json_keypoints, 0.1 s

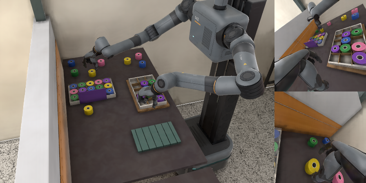R 697 -360 64, 0 0 -100, 63 -77 0, 41, tips 17 7 124, 27 85 125, 6 44 75, -13 40 67. L 498 139 104, 0 1 -100, -64 77 0, 41, tips 17 -7 123, 27 -85 125, 6 -44 75, -13 -40 67. Base. Camera 864 1023 997, -25 -72 -65, -94 34 -1
{"right": {"points": [697.3, -359.9, 183.6, 677.9, -336.8, 63.6, 716.4, -383.8, 63.7], "thumb": [16.8, 7.0, 123.5], "index": [27.0, 84.7, 124.6], "middle": [5.6, 43.7, 74.8], "ring": [-13.1, 39.9, 66.8]}, "left": {"points": [498.1, 137.8, 223.8, 478.6, 161.7, 104.0, 517.5, 115.3, 103.7], "thumb": [16.9, -7.3, 123.4], "index": [27.0, -84.8, 124.7], "middle": [5.6, -43.9, 74.8], "ring": [-13.1, -40.2, 66.6]}, "base": [0.0, 0.0, 0.000]}

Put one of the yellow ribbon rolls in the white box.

{"right": {"points": [695.6, -359.2, 166.4, 677.9, -338.2, 46.4, 712.9, -381.0, 46.5], "thumb": [16.8, 11.0, 123.5], "index": [26.0, 78.7, 124.6], "middle": [5.6, 43.7, 74.9], "ring": [-13.2, 39.9, 66.9]}, "left": {"points": [498.3, 137.7, 223.6, 478.9, 161.7, 103.7, 517.7, 115.3, 103.4], "thumb": [17.0, -7.4, 123.4], "index": [27.3, -84.9, 124.7], "middle": [5.6, -43.6, 74.5], "ring": [-13.3, -40.5, 66.2]}}
